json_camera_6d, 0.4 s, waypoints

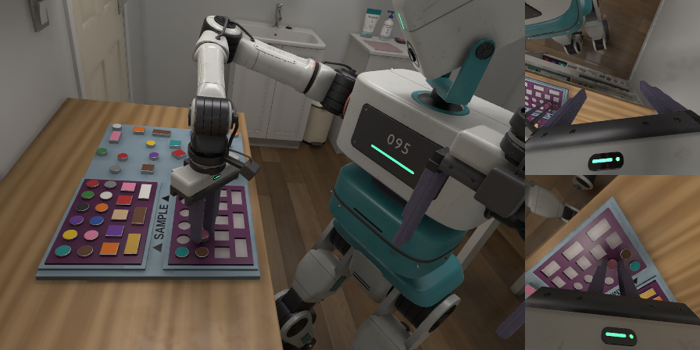R -121 114 704, -15 80 58, -61 39 -69, 25. L 222 118 408, -15 80 58, 55 55 -62, 128. Base. Camera 562, 15 -80 -58
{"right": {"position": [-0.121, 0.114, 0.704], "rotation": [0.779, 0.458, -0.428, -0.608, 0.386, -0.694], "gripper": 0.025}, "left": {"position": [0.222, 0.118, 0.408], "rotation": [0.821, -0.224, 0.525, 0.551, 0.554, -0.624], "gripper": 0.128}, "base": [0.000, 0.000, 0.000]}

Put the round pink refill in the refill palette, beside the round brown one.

{"right": {"position": [-0.123, 0.120, 0.709], "rotation": [0.779, 0.458, -0.428, -0.608, 0.386, -0.693], "gripper": 0.017}, "left": {"position": [0.222, 0.119, 0.408], "rotation": [0.821, -0.225, 0.525, 0.551, 0.554, -0.624], "gripper": 0.128}, "base": [0.000, 0.000, 0.000]}
